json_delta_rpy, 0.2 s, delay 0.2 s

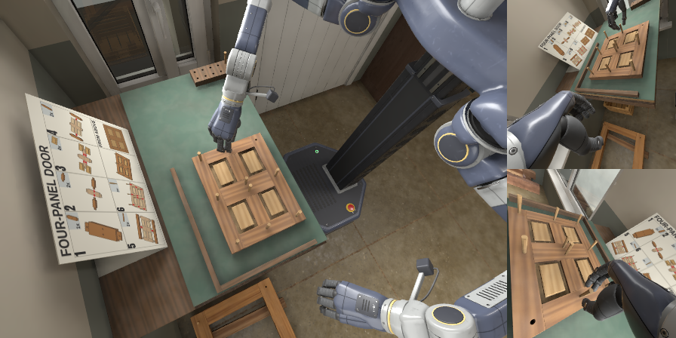R 503 -109 86, 0 5 -100, 74 67 3, 21, tips 15 29 124, 24 65 126, 6 65 125, -10 41 63, -22 39 58. L 434 384 143, 0 0 -100, -71 70 0, 45, tips 14 -17 125, 21 -78 126, 4 -77 126, -13 -78 122, -28 -80 109. Base. Camera 657 256 825, -23 -32 -92, -90 42 8

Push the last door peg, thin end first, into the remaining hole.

{"right": {"position": {"x": 0.5, "y": -0.6, "z": 12.5}, "ring": {"ring_x": 0.0, "ring_y": -1.0, "ring_z": 1.1}}}
